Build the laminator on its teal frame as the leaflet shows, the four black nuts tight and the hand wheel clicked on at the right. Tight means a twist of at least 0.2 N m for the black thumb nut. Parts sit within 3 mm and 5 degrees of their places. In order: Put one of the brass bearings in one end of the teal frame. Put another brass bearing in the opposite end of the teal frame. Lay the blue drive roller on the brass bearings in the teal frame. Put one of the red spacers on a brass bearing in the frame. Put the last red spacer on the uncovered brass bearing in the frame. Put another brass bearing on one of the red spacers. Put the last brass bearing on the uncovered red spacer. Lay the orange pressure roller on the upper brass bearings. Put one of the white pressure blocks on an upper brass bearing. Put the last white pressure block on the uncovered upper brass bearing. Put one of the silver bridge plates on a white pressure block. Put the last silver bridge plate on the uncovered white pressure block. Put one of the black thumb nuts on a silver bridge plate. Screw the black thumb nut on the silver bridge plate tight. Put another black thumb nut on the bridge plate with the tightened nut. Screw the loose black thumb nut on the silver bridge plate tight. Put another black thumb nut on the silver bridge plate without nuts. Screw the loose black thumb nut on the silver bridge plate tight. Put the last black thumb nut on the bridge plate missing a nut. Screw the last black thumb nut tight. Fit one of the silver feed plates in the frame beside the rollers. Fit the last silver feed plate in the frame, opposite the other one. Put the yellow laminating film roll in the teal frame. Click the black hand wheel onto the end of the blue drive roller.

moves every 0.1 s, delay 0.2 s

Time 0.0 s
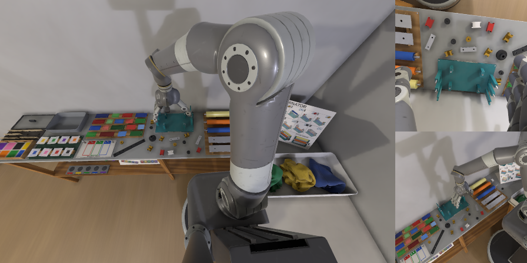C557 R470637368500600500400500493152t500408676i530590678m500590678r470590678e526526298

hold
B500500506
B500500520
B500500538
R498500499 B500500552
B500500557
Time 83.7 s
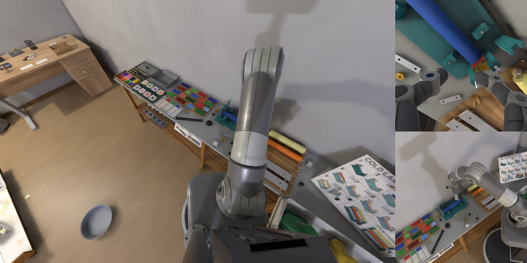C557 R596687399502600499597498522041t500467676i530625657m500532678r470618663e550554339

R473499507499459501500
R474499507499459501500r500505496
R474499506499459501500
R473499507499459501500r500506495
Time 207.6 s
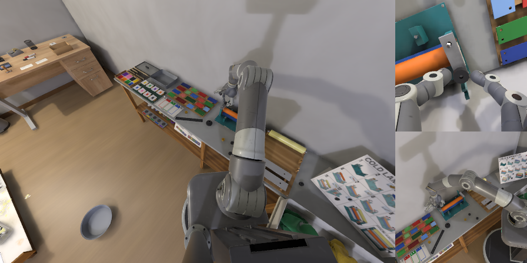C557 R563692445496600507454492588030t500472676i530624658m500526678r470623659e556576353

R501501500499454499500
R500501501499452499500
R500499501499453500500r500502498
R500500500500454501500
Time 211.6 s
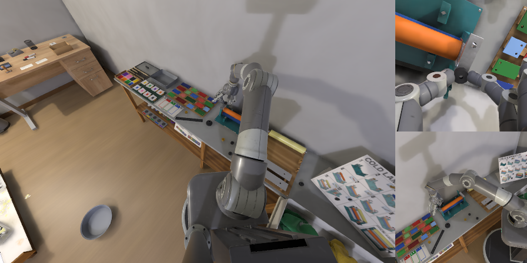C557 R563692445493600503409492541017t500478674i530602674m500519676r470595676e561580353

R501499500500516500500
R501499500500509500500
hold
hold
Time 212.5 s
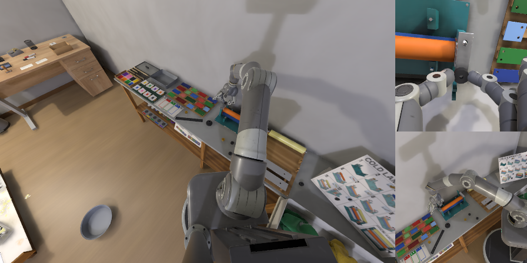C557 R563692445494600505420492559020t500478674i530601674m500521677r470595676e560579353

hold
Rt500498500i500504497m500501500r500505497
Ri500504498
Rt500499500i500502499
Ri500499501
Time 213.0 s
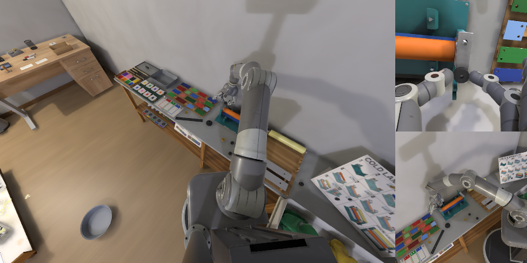C557 R563692445494600505420492560025t500475674i530603673m500523677r470597675e560579353

Ri500501500r500501500
R500498500t500496500i500505497m500504500r500505498
R500493500t500495501i500512492m500505500r500514492
R500487498t500495501i500509493r500518489
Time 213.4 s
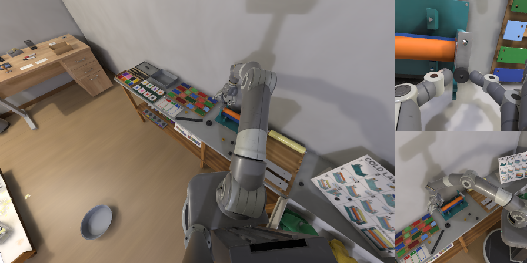C557 R563692445494600505420492560026t500474674i530605672m500524677r470601673e560579353

R501482491500502500500i500512491m500503501r500515490
R502483482499506500500r500510492
R503491468499510500500r500505495
R504501456498513500500r500504496
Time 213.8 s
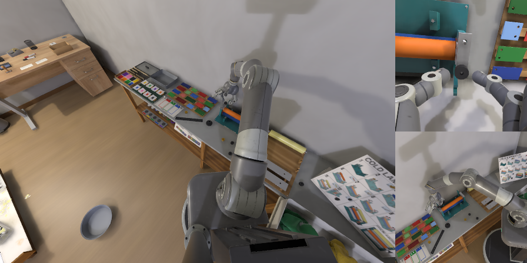C557 R563686442494600505421492561036t500470675i530615665m500529678r470620662e560571349

R505507451498515500500i500505496r500505496
R506509450498516499500i500505496r500505496
R505510450497515499500i500504496r500504496
R504510450497515499500
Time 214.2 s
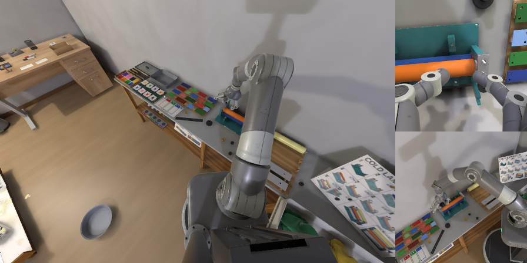C557 R565687423495600505436493577037t500469675i530621660m500529678r470622659e559557340

R506511450498516499500i500503497r500502498
R505511450498515499500i500503497r500504496
R505510450498515499500
R505510451498515499500
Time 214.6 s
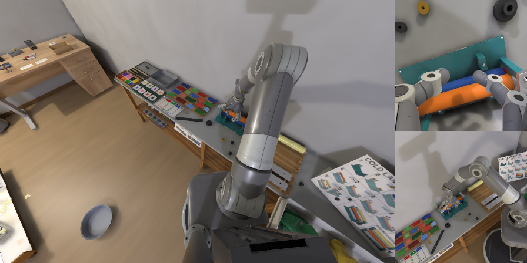C557 R567691400498600503456496590037t500469675i530621660m500529678r470622660e557548332

R505511451498515499500i500503497r500503497
R504512453498514499500
R504512460498512499500i500503497r500503497
R503513469499510500500i500503497
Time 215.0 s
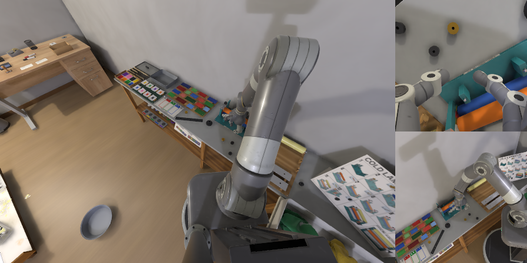C557 R569696378499600501479498598037t500469675i530619662m500529678r470621660e556543327

R502515483499505500500i500503497
R501514494i500507494r500503497
R500509500
R500502500500500500500i500507493
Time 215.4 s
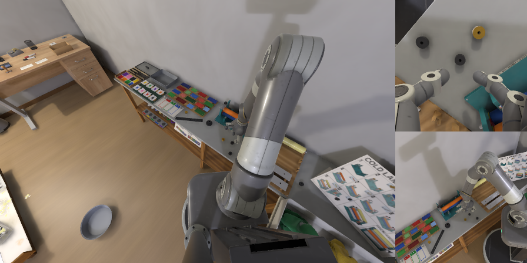C557 R570702367500600500490500600037t500469675i530617663m500529678r470621661e557544328

Ri500503497r500503497
hold
R500502501r500503497
R500509501i500504496r500503497
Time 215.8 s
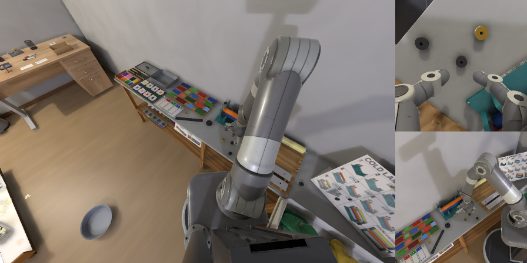C557 R570704367500600500490500600037t500469675i530622659m500529678r470619662e557544328

R500517500r500506494
R500523500
R500524500
R500521500
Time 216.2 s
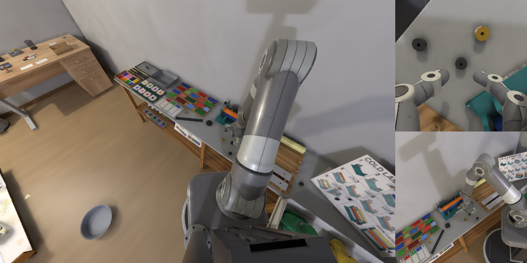C557 R570709367500600500490500600037t500469675i530622659m500529678r470618663e559549333

R500516500
R500511500
R500506500
R501503500
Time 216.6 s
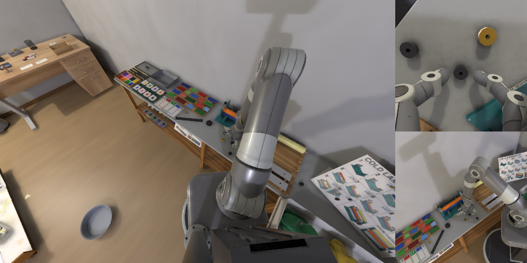C557 R570718367500600500490500600037t500469675i530622659m500529678r470619662e561555338

hold
R500500499
hold
hold
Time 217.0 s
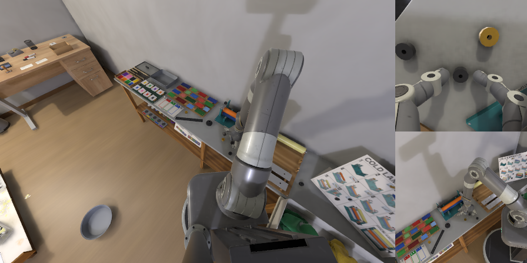C557 R570719367500600500490500600037t500469675i530622659m500529678r470619662e561556338

Ri500503497m500499500
Rt500508501m500490500
Rt500501500m500497499
Rt500505499i500501499m500492498r500504497
Rt500510497i500498502m500486495r500500499
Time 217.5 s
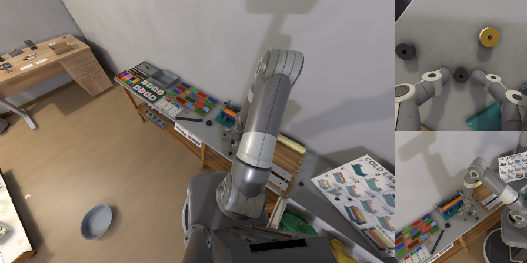C557 R570719367500600500490500600028t500473676i530621660m500524678r470619662e561555338

Rt500513496i500494505m500482494r500495504
Rt500499501i500505495m500503502r500505496
Rt500502500i500505496m500497500r500504497
Rt500506498i500501499m500490496r500499500
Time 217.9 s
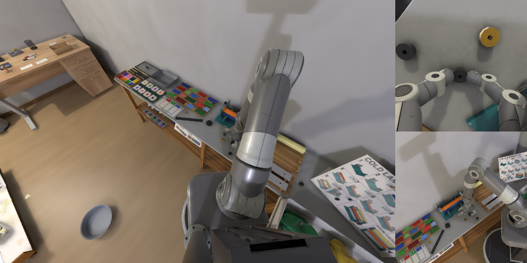C557 R570719367500600500490500600020t500476675i530618663m500519677r470619662e561556338

Rt500509497i500492506m500485494r500493506
R500500500i500492506r500492506
R500497500t500510497i500492506m500486495r500492506
R500492500i500492505r500493505
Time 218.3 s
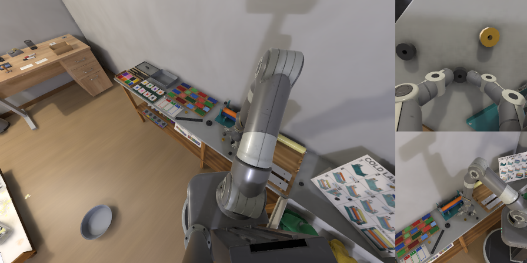C557 R570719367500600500490500600019t500476675i530615664m500518676r470617664e561555338

R499486503500498500500i500492505r500498501
R498480508500495500500i500492505
R495477519500488500500i500492505r500502499
R492476530500480500500i500492505
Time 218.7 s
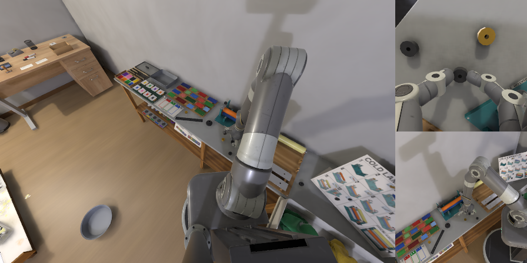C557 R570713369500600500487500599019t500476675i530606670m500518676r470604673e559551335

R491476539500474500500
R489477544500471500500
R489477546500470500500
R489477546500469500500
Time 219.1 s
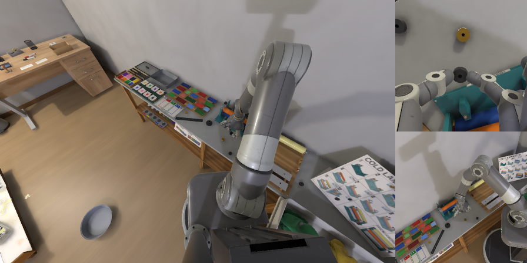C557 R566702385500600500451500587019t500476675i530599675m500518676r470607671e558549333

R489477546500469500500
R489477546500469500500
R488476547500469500500
R488477546501469500500
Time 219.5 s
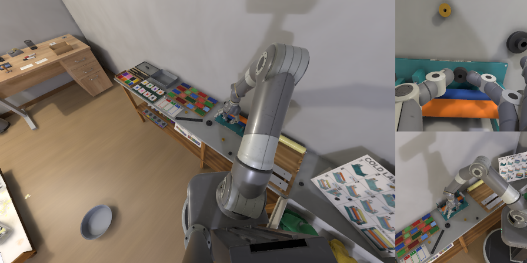C557 R561692406500600500416500554019t500476675i530598675m500518676r470607671e559552336

R489478545501470500500
R490479543500471500500
R490486538500475500500
R492495531501480500500
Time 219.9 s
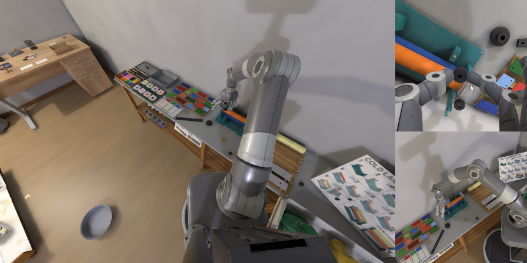C557 R557682426500600500400500510019t500476675i530598675m500518676r470607671e560560342

R495504519501487500500
R498509507
R500509501
R500504500501500500500
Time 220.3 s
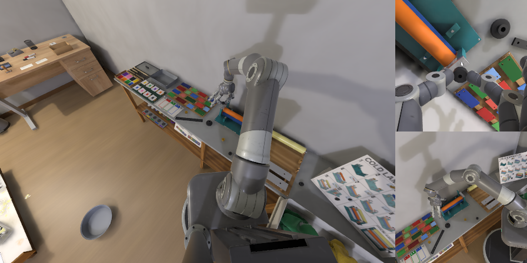C557 R554682435500600499401500489019t500476675i530598675m500518676r470607671e560567347

hold
hold
hold
R500502500
R500505500
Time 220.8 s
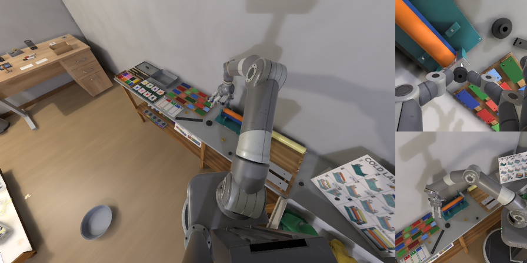C557 R554683435500600500401500489019t500476675i530598675m500518676r470607671e560568347

R500508500
R500509500
R500508500
R500506500
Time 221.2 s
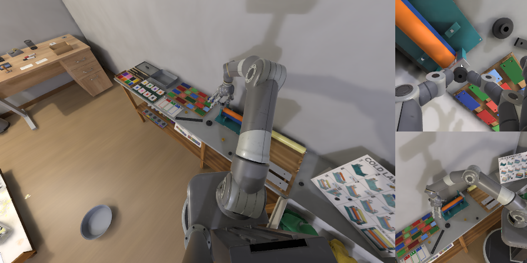C557 R554686435500600500401500489019t500476675i530598675m500518676r470607671e560569348

R499505499
R499504499
R500504500
R500505500
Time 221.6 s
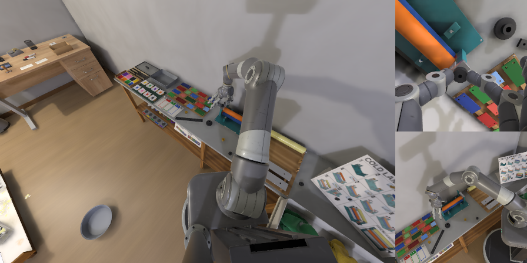C557 R554689435500600500401500489019t500476675i530598675m500518676r470607671e560570349

hold
R500501500
hold
hold
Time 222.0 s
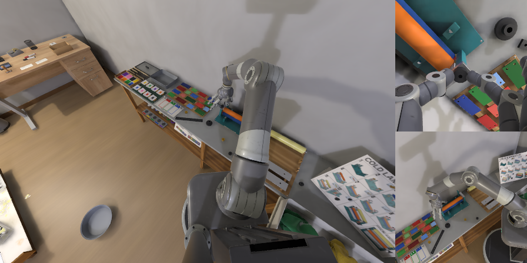C557 R554690435500600500401500489019t500477675i530598675m500519677r470607671e560571349

R500501500500522500500
R500501500500544500500
R500500500500551500500
R500500500500548501500
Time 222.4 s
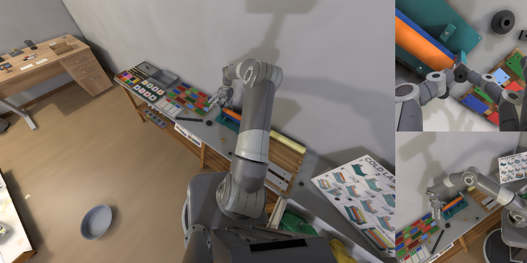C557 R554690435500600500403500522018t500477675i530598675m500519677r470607671e557570350

R500500499500530501500
R500500499500510500500
hold
hold
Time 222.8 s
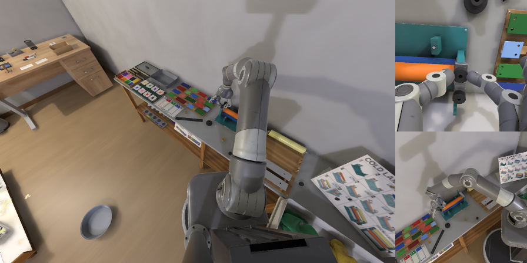C557 R554690435500600500423500564018t500477675i530598675m500519677r470607671e554570350

Rt500507498m500488496
Rt500502499m500496499r500501500
Rt500499500m500501500
Rt500498500m500502500
Rt500496500m500503500r500500501
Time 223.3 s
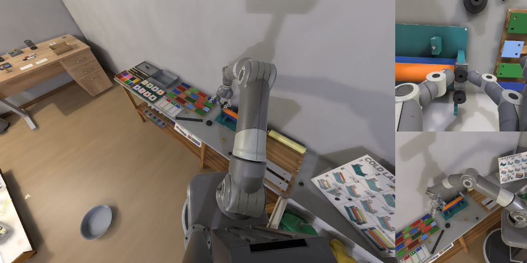C557 R554690435500600500423500564021t500477675i530598675m500521677r470607671e554570350

Rt500496500m500503500r500498501
Rr500499501
Rt500498500i500513492m500503500r500507495
R501500499t500498500i500515491m500503500r500512491
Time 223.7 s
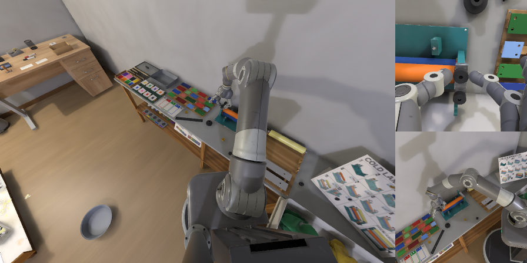C557 R554690435500600500423500564028t500473675i530598675m500524678r470603674e554570350

R502502491t500498501i500516490r500517487
R504504485i500514490
R510503497i500510492
R515501514r500509493
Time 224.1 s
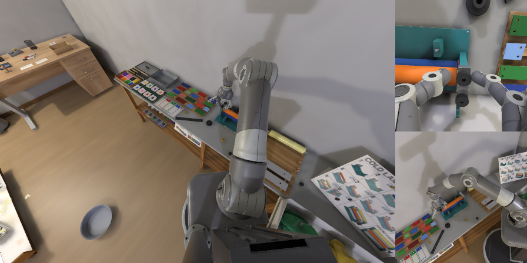C557 R555691431500600501423500564035t500471676i530617664m500529678r470615665e554567348

R504501523i500504497m500496500r500508493
R487501519m500494500r500505496
R476499502m500498500r500502498
R481499485i500502498
